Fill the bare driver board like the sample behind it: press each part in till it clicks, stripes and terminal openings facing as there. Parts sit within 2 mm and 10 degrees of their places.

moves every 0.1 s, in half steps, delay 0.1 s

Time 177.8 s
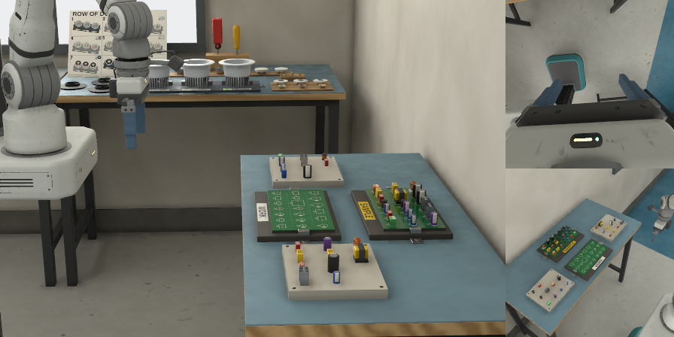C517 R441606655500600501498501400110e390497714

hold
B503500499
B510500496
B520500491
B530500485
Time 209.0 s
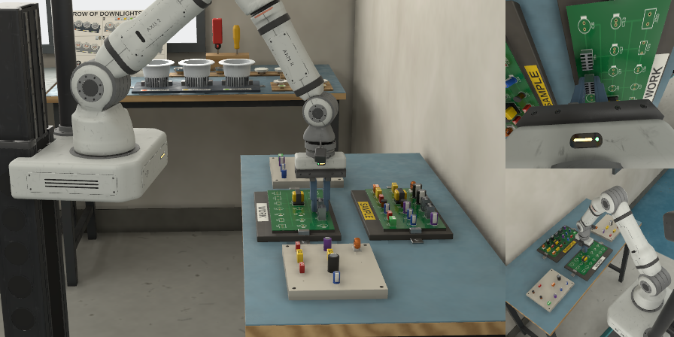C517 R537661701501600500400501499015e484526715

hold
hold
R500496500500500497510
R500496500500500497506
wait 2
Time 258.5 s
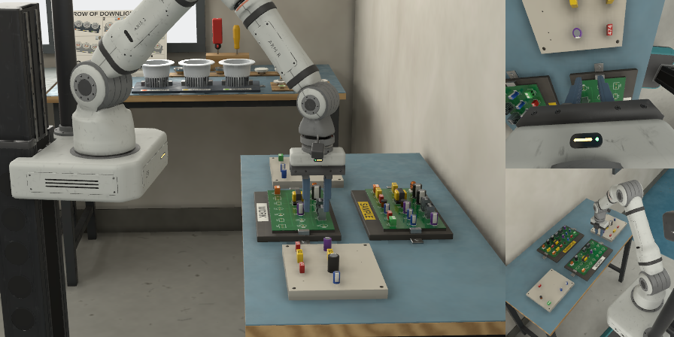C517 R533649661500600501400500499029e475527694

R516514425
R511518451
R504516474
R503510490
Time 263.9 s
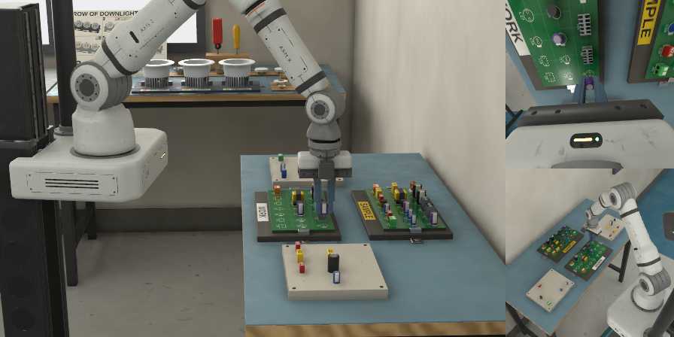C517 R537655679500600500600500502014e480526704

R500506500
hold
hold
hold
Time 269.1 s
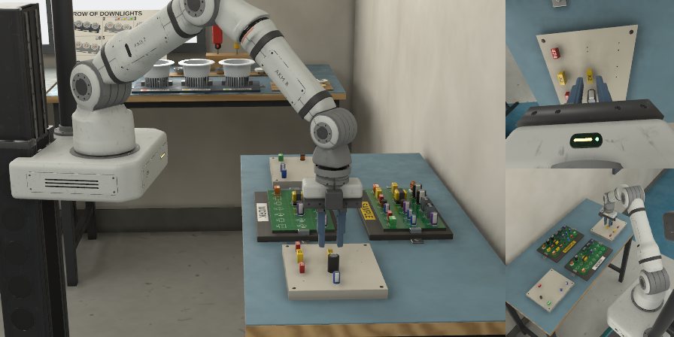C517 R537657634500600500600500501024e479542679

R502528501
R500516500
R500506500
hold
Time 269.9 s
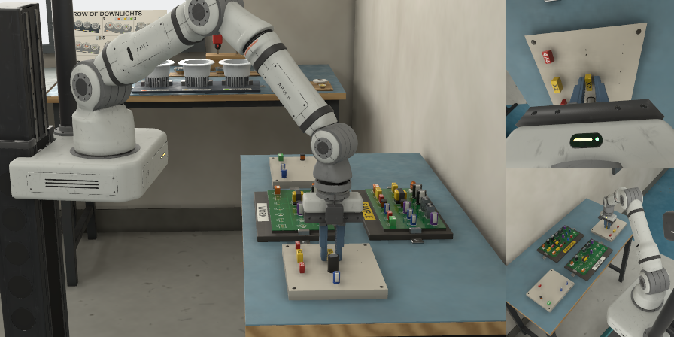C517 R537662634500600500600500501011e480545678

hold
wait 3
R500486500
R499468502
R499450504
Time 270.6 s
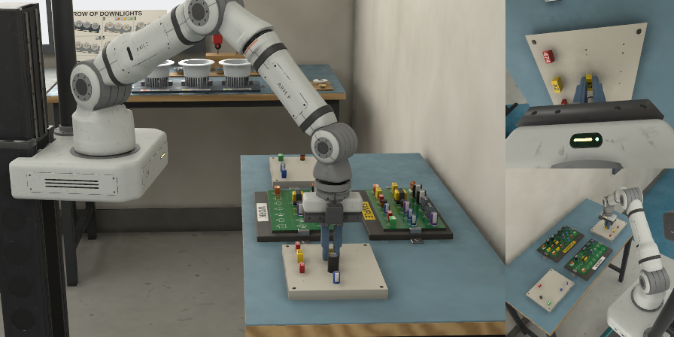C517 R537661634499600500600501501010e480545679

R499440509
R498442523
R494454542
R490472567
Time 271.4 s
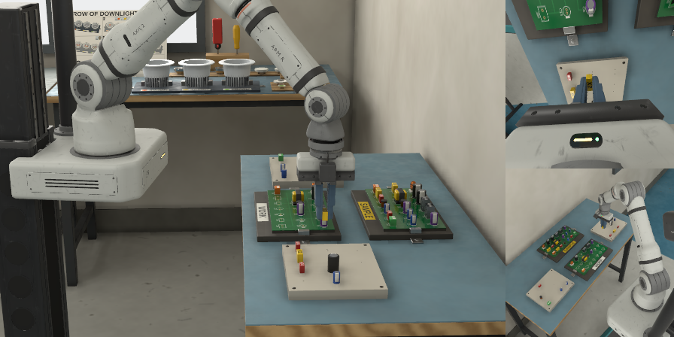C517 R535646653500600500600500501010e475528692

R488500605
R489500606
R489500606
R488498605
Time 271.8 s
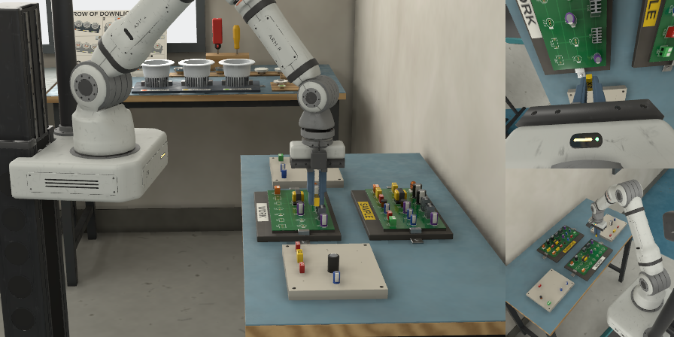C517 R532646675500600500600500501010e474521703

R488498605
R488500605
R488500605
R488500605
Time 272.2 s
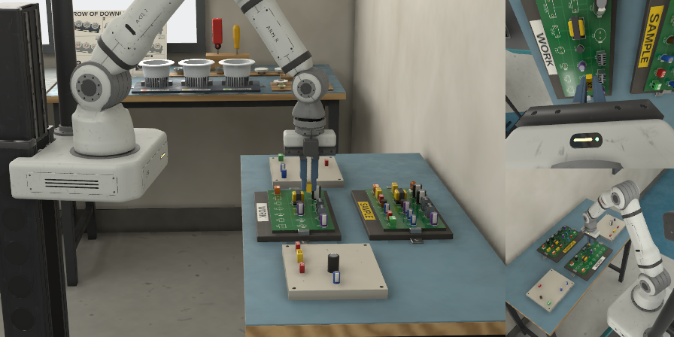C517 R529646697500600500600500501010e472516714

R488498605
R489500603
R490502599
R490512585
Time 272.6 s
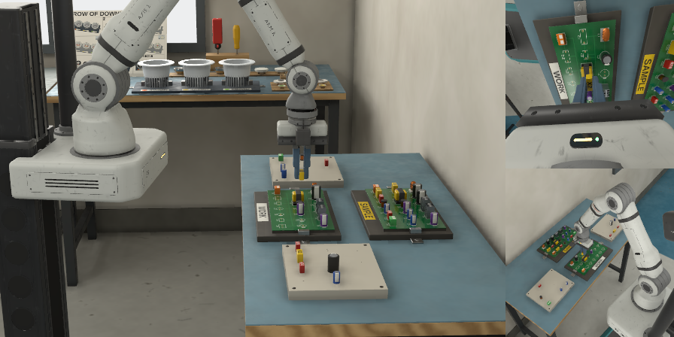C517 R526646722499600500600501501010e471513729

R492524566
R495536541
R499540522
R499538509
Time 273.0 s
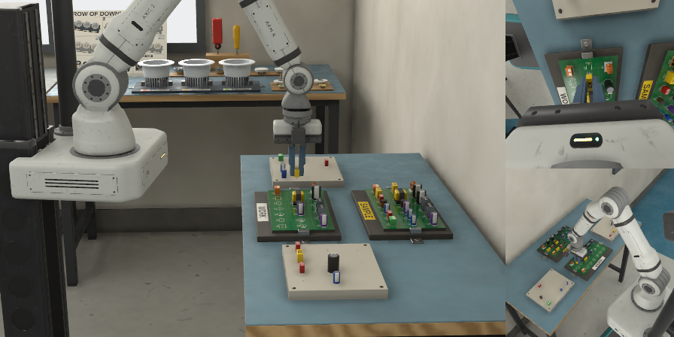C517 R525652734499600500600501501010e475516734

R499532502
R498522499
R500512500
R500504500
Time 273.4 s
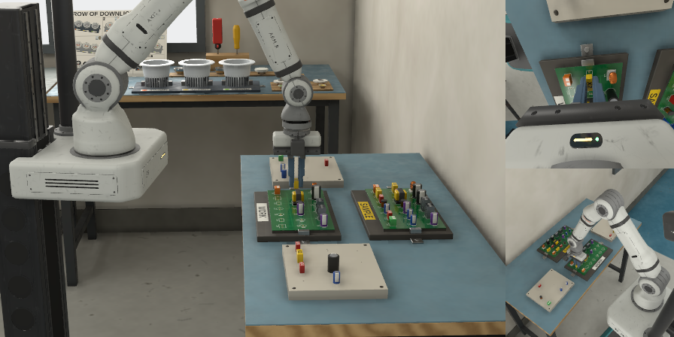C517 R525658734499600500600501501010e478518734

R500502500
hold
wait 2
R500502500
R500506500
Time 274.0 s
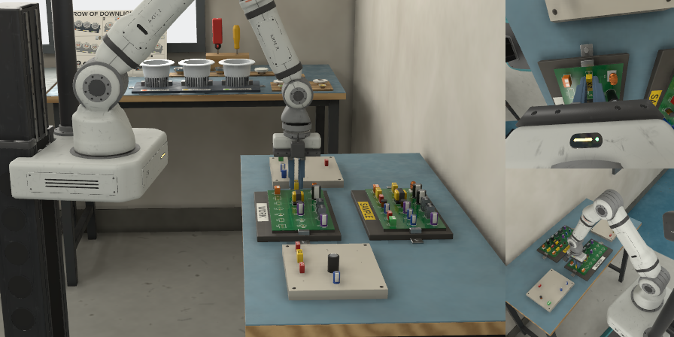C517 R525658734499600500600501501010e479519734

R500512500
R500514500
hold
hold
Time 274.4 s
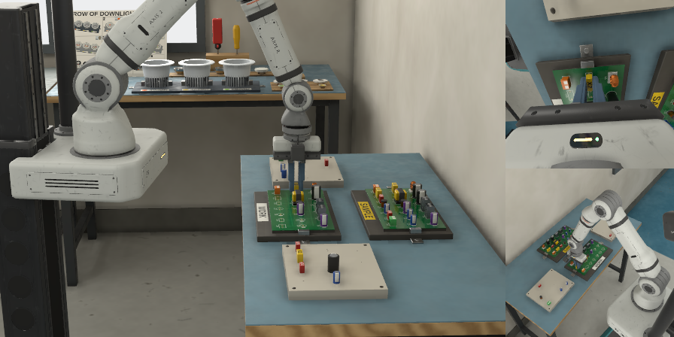C517 R525661734499600500600501501010e480520734

R500508500
R500514500
R500520500
R500522500
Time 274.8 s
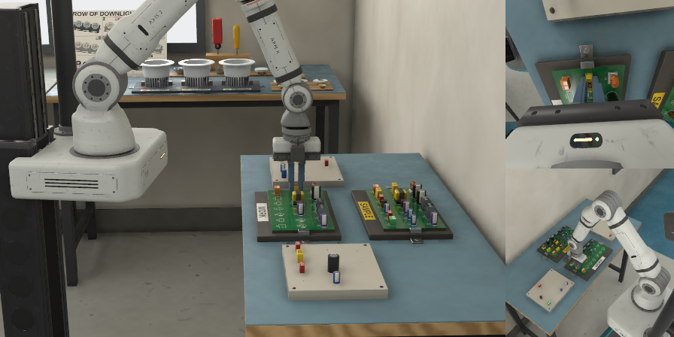C517 R525661734500600500600500501010e481520734

R500518500
R500510500
R500502500500500500500
R500496500
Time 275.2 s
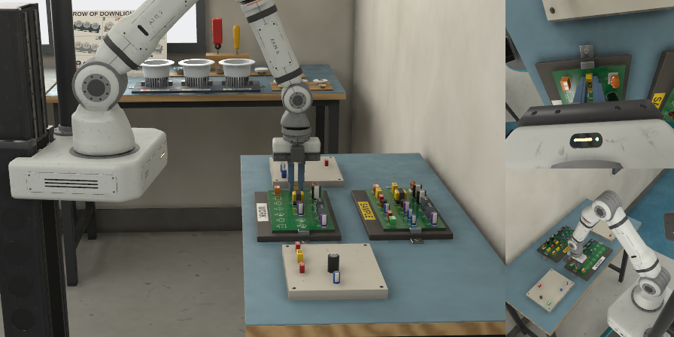C517 R525661734500600500600500501010e481521734

R500494500
hold
hold
R500494500500500500510
R500494500500500500507
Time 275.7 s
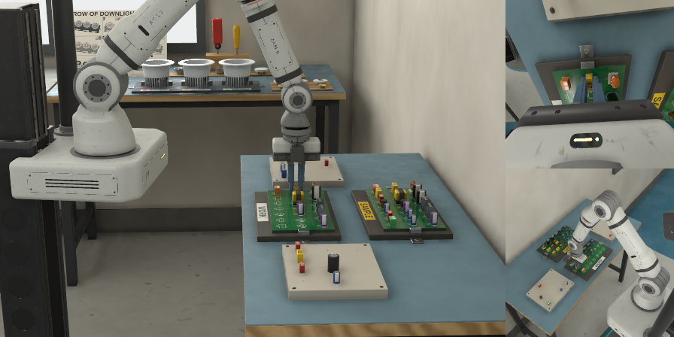C517 R525661734500600500600500501010e480520734

hold
hold
R498494499
R498480499
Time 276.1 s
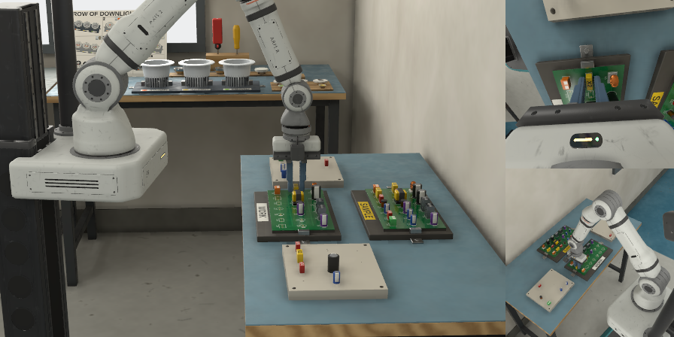C517 R525660734500600500600500501017e480520734

R499464502
R498452506
R496452519
R494464535
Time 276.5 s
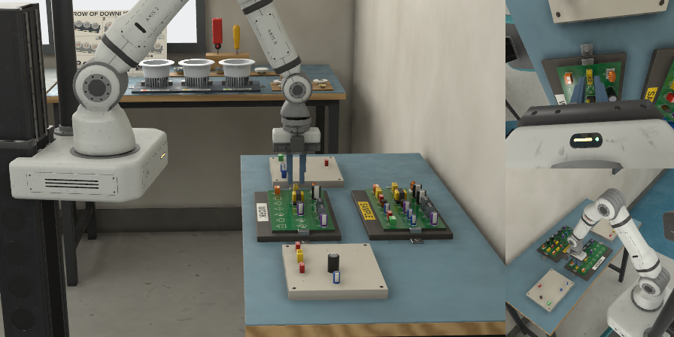C517 R525654735500600500600500501017e475516734

R491480556500500500509
R488492573
R485498585
R484500590502500501500
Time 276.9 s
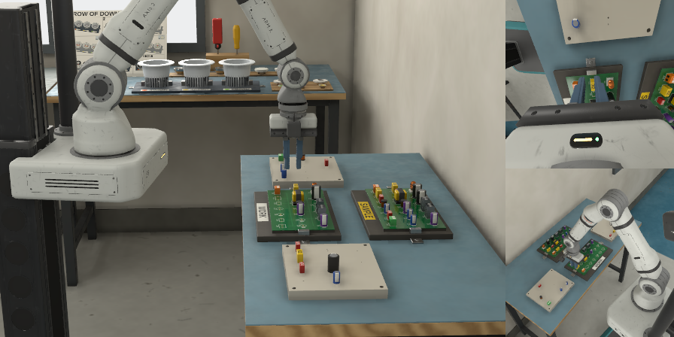C517 R523648746500600500600500501020e471512740

R484504583
R488512571
R491516553
R494518532
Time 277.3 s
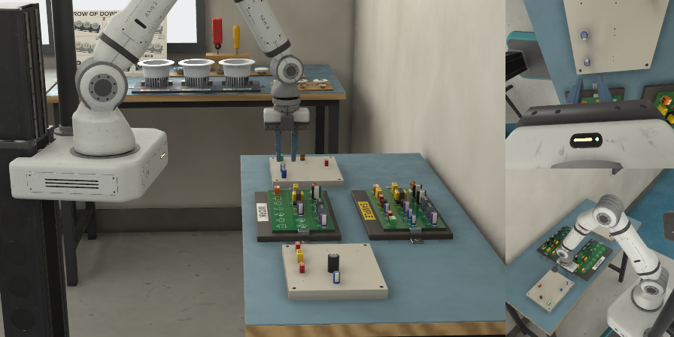C517 R519650763499600500600501501026e470513749

R497514515
R499508504
hold
R500500500
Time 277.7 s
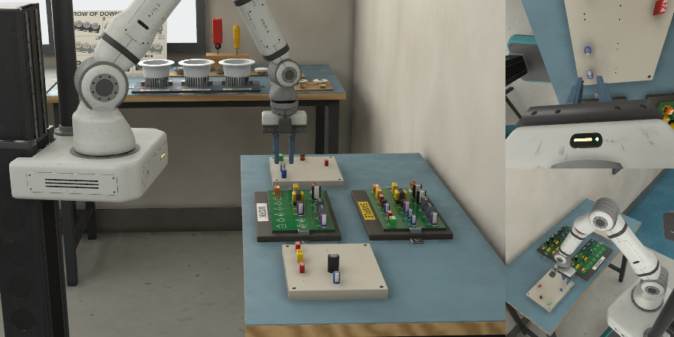C517 R519653767499600500600501501026e472515752

hold
hold
R500514500
R500528500
R502536501
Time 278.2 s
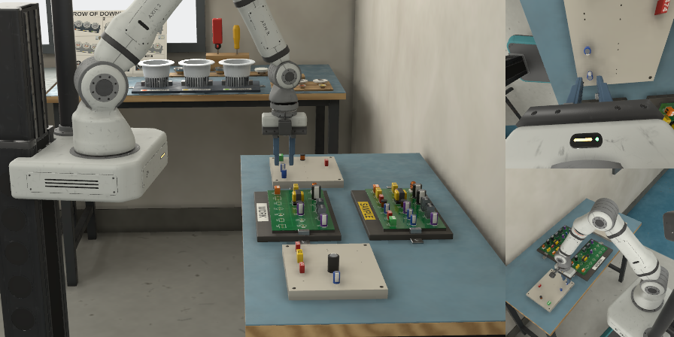C517 R519655767499600501600501501026e474517753

R500536500
R500528500
R500516500
R500506500
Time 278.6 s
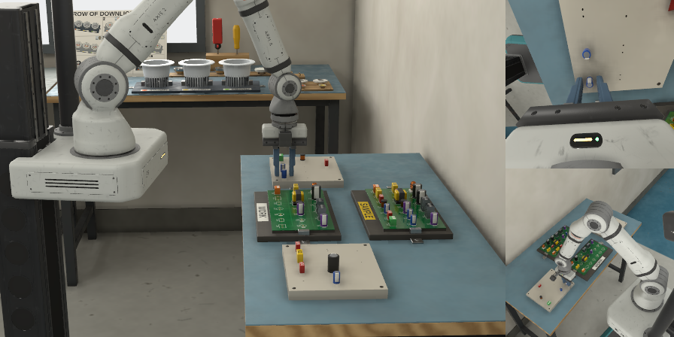C517 R519661767499600501600501501026e477520754

hold
hold
R500500500501500498474
hold
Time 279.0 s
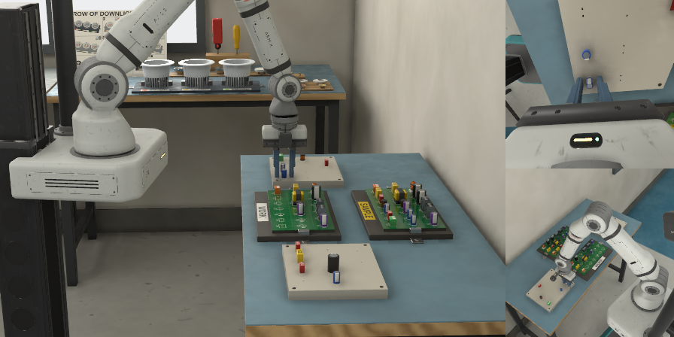C517 R519662767500600501600500501023e478520754

hold
hold
hold
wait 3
R500484500
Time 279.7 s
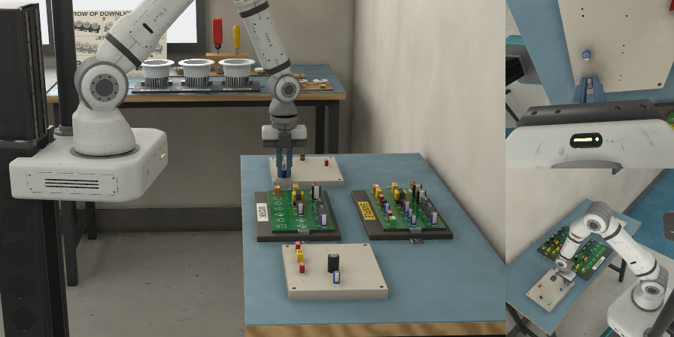C517 R519662767500600501600500501011e478520754

R500468500
R498450499500502500500
R499442494499506502500
R500444483499518502500
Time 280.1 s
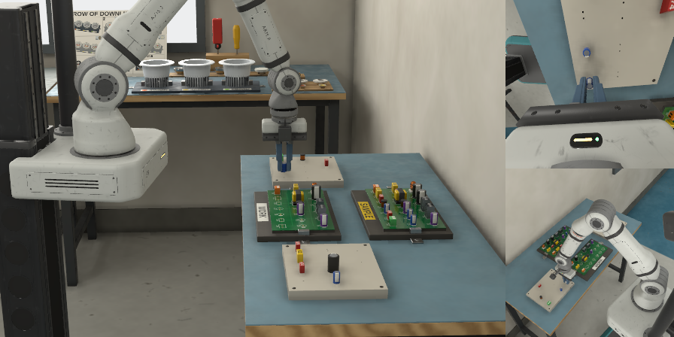C517 R519656767500600501600500501011e474517753

R502454470500534500500
R504474451500554500500
R505490439500570500500
R506500430500580500500
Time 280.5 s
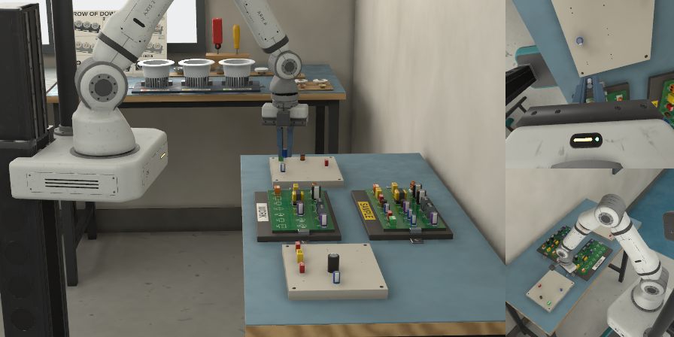C517 R519646761500600501597500477011e468511748

R507500426500584500500
R506500425500584500500
R506500425498584499500
R506500425498586499500
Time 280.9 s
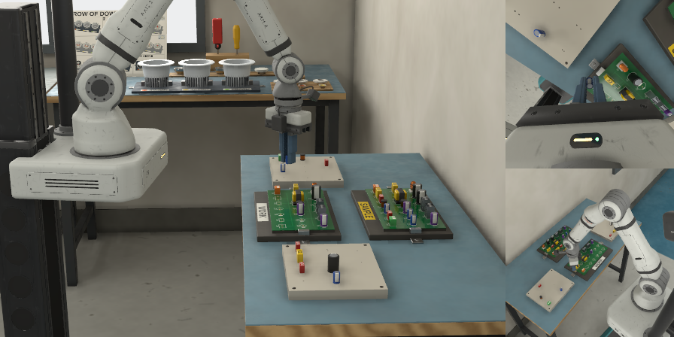C517 R521646746500600501567501426011e468510740

R506500425500586500500
R506500425500586500500
R507500426499586502500
R507500426499586502500
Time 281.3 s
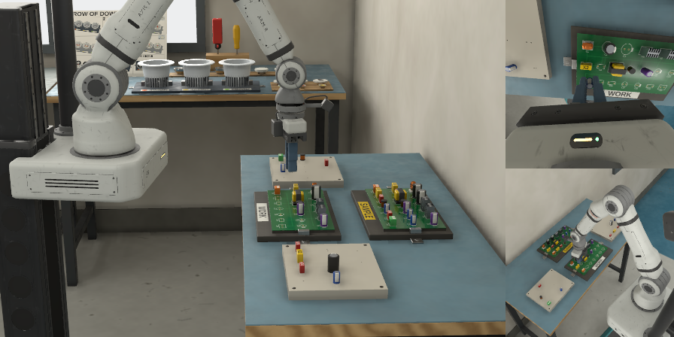C517 R522646730501600501511501401011e469511731

R506500425500586500500
R506498425500586500500
R506498425500586500500
R506500425498584499500
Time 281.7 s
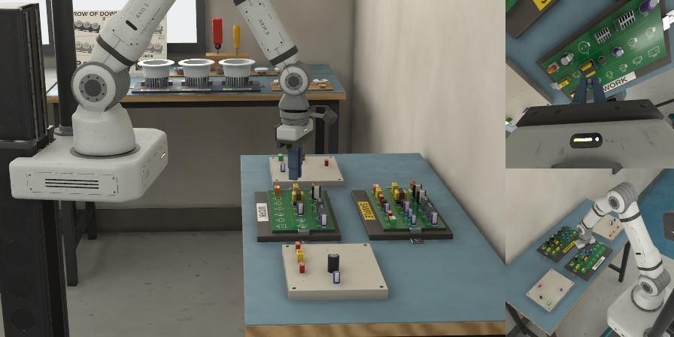C517 R523646714500600501451501413011e470512723

R504500426498584499500
R505500429500584500500
R505502432500580500500
R505512442500568500500
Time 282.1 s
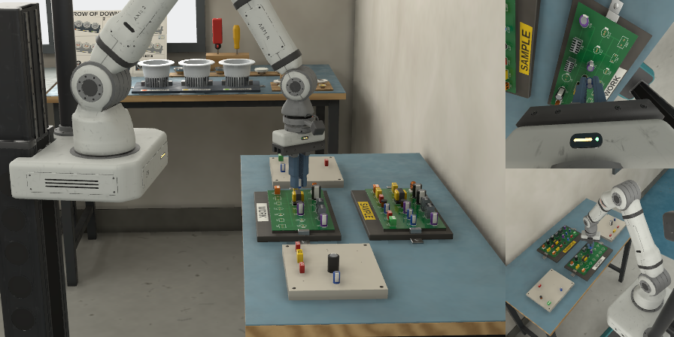C517 R525646699500600500409500458011e470514715

R503524455500552500500
R503536472500532500500
R501542486500516500500
R501540496
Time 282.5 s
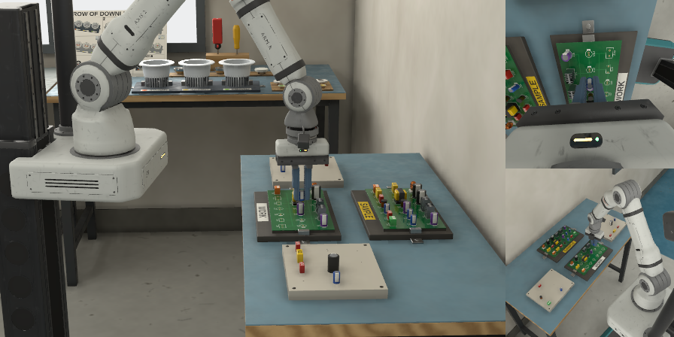C517 R526651689500600501400500496011e473518709

R498532499500502500500
R500520500
R500512500
hold
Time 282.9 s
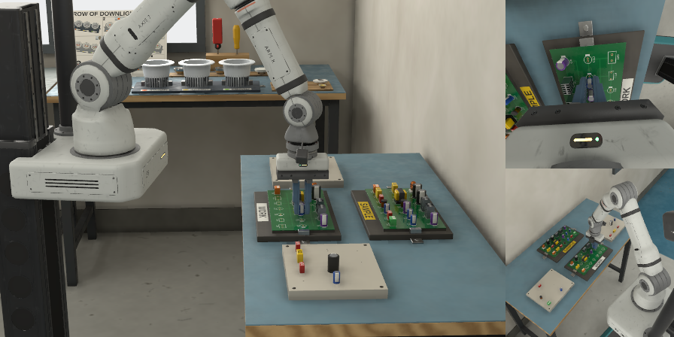C517 R526658688500600501400500499011e477522707

R500502500
hold
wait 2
R499502502
R499506502
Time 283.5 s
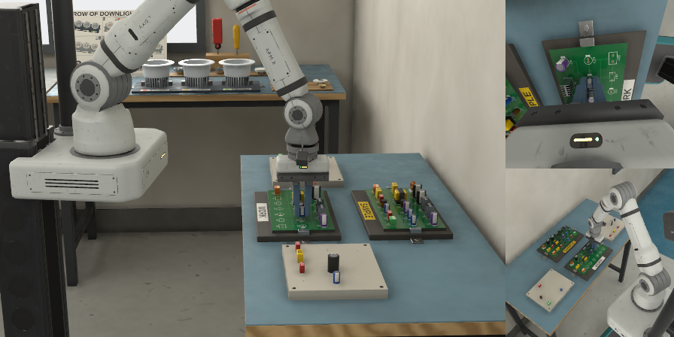C517 R526659688500600501400500499011e478523707

R500510500
R500512500
R498508499
hold
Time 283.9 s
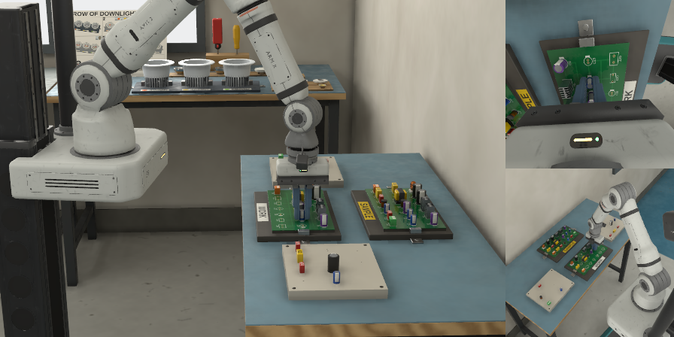C517 R526661688500600500400500499011e479524706

hold
R500506500
R500512500
R500516500
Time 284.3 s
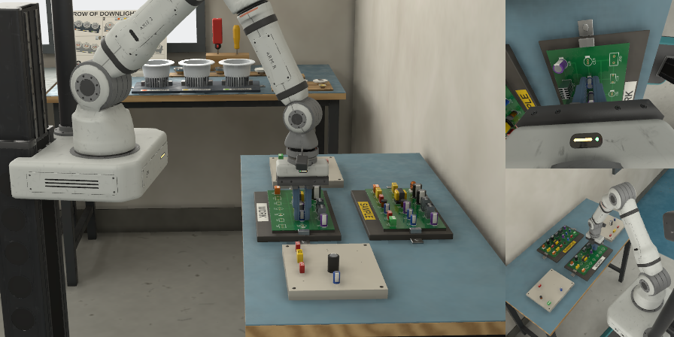C517 R526661688500600500400500499011e479524706

R500518500
R500514500
R500510500
R500502500
R500498500
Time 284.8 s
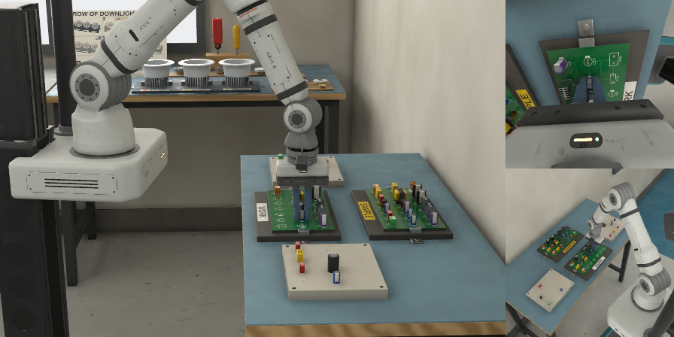C517 R526661688500600500400500499011e479524706

R500496500
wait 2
R500496500500500500510
R500496500500500500507
hold
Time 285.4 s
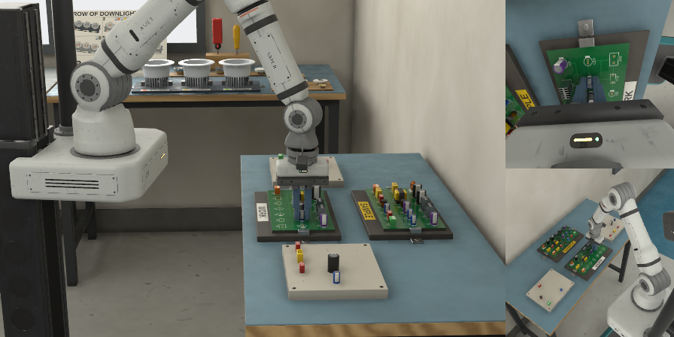C517 R526661688500600500400500499011e479524706

hold
R500494500
R500480500
R500464497
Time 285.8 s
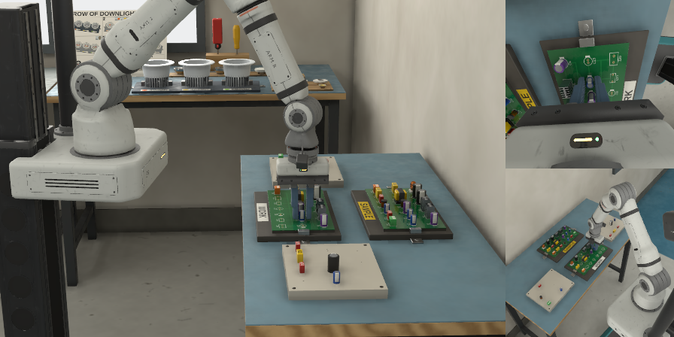C517 R526660688500600500400500499018e478523707

R498452493
R501452478
R504464461
R509480437500500500508
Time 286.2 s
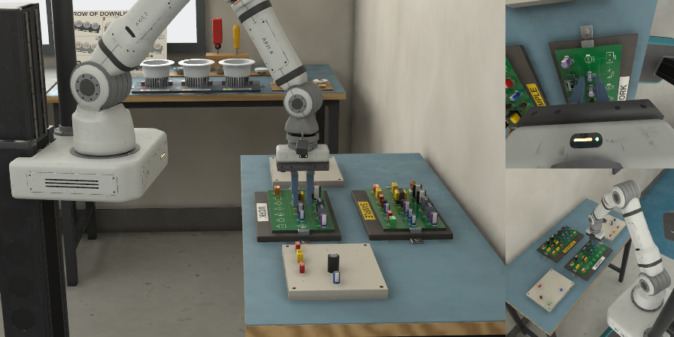C517 R526651686500600500400500499018e473519708

R511492417
R514498403
R514500399
R514500396
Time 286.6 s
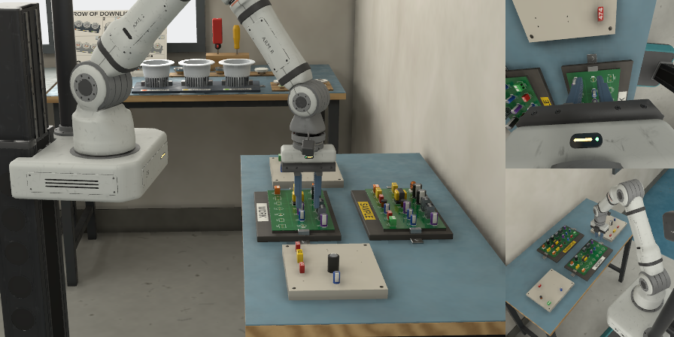C517 R528649670500600501400500498026e473521700

R514500396498500499500
R514500396
R514500396
R514500396
